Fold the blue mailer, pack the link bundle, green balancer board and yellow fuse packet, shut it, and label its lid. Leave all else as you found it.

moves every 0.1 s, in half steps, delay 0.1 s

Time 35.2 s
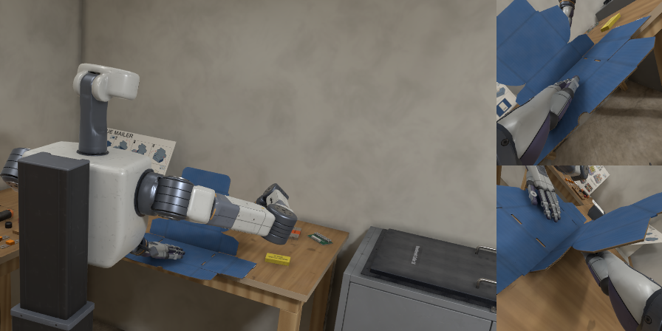C515 R508688691492599510403490523029t555604574i527644596m504653602r483645597l461621588e534637604 L447706646516597520442525422030t555396574i527357598m504346601r482355598l461379588e354666661

R503506505t502499500 Li502507507m498529523
Rt501500500e502492503 Li502507506
Rt499500500 Li502507506
Rt499500500 Li502506505
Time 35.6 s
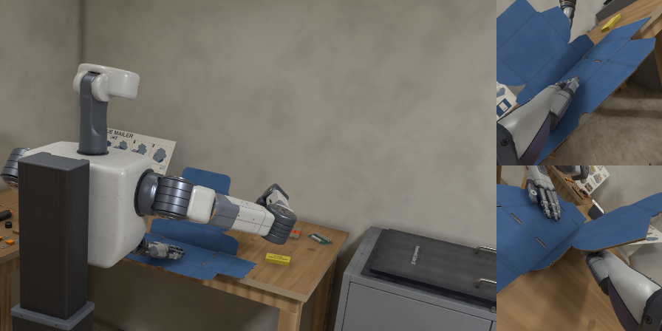C515 R508688691492599510403490523030t556604574i527644596m504653602r483645597l461621588e534636604 L447706646516597520442526422029t555396574i527358599m504346602r482356598l461379588e354666661

R510504501498502501500t501500500 L491540493480502517500i503505504r502509509
R521508497497506502500t499501500 L491532493483500515500i503504503
R533514492494508501500 L493524492485500514500i503503502r502508508
R536516490492510502500t501500500 L495516491488500512500i502502500m498528521
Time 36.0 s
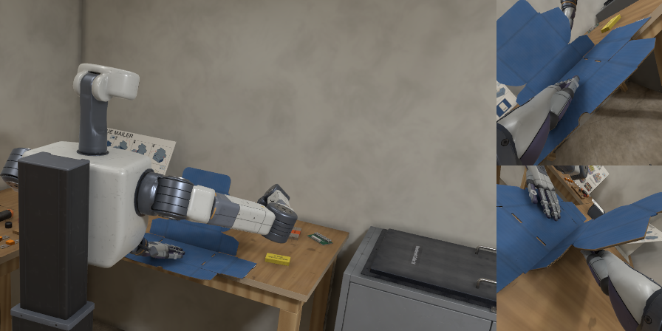C515 R510689690492599510404490525030t556604574i527644596m504653602r483645597l461621588e535636604 L447706646516596521442526423029t555396574i527358599m505347602r483356599l461379588e353666661

R535514489492510502500t501500500 L495510491491500508500i502501499
R537512488492510502500 L496506493492498507500i502500498m498525519
R552508479494510501500 L497498495494498506500i500497496
R584500465495510499500t499500500 L497492495i498499499r500501501
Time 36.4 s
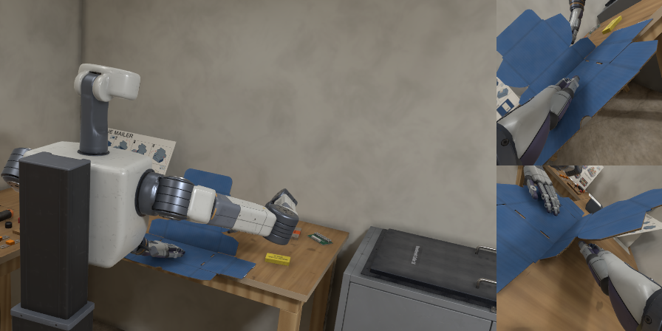C515 R518691688490599504406490532030t557604574i527644596m504653602r483645597l461621588e536637602 L447704645516596522444528422025t555396574i529359598m504353609r483362605l461379588e355666661

R609494448498512497500 L495484499492502507500i498499500m499520514r500497497e502486511
R612488442497512495500 L494476501491506508500i498500501m500517511r499493493e497478518
R589486439496512493500 L488468512488514512500i499499500m500512507r499493493e484464528
R551484437495514491500 L480456526485526518500i500499499m501505502e466442541
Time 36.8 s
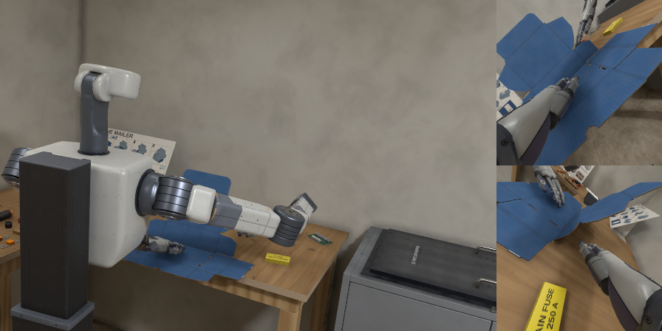C515 R538690677493600503409492540030t556604574i527644596m504653602r483645597l461621587e540634593 L446699645514597520441524423019t555396574i527358598m503367620r483358601l461379588e354662664

R520484435494518490500 L470444541482538525500i500499499m501499499e450416550
R497482432494520490500 L466436548480546530500m501486490e443396552
R489482430494520490500 L462432550479550531500m501483488l500501500
R486480429494520490500 L462432550477550532500m501486490
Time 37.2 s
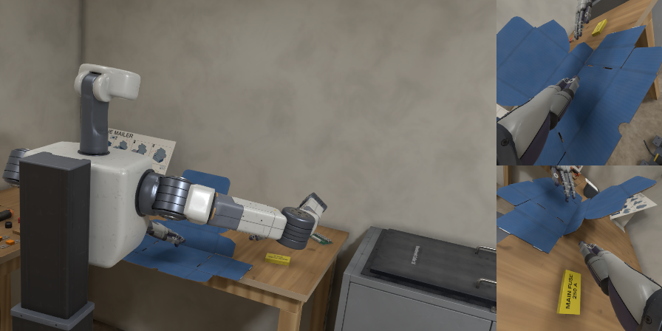C515 R542686664500600500414500551030t556604574i527644596m504653602r483645597l461621587e546628575 L440689653500600507420504440022t555396574i527356597m504362616r483355598l461379588e344644674

R486482432492520491500 L464434549477550532500m500490491
R486482432492520491500 L464434549477550532500m500493492l499496495
R487486443493516492500 L470444541480544526500
R492492467 L484468521m500497497l499496495
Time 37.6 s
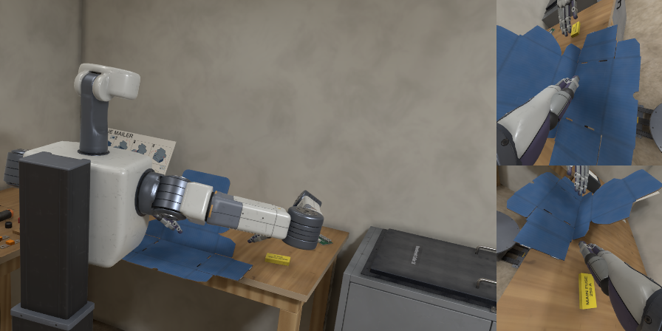C515 R540683650507600494422509562030t556604574i527644596m504653602r483645597l461622587e547620560 L432675663479598496407478471029t555396574i527356597m504348603r483355598l461380589e339626678

L494492506496508505500
R501502502500500500500
hold
Rl499503497
